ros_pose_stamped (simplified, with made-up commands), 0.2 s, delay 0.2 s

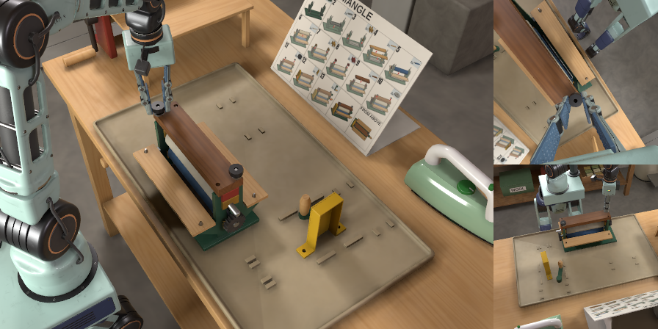R 370 212 226, 0 1 -100, -94 34 0, 27. Base. Camera -9 -695 1112, 37 55 -75, 83 -56 0
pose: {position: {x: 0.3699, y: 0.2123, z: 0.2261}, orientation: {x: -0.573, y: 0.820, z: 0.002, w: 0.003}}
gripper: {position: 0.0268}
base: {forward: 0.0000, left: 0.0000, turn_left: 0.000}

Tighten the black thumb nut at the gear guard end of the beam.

pose: {position: {x: 0.3699, y: 0.2099, z: 0.2260}, orientation: {x: -0.403, y: 0.915, z: 0.001, w: 0.002}}
gripper: {position: 0.0212}
base: {forward: -0.0001, left: 0.0001, turn_left: 0.000}
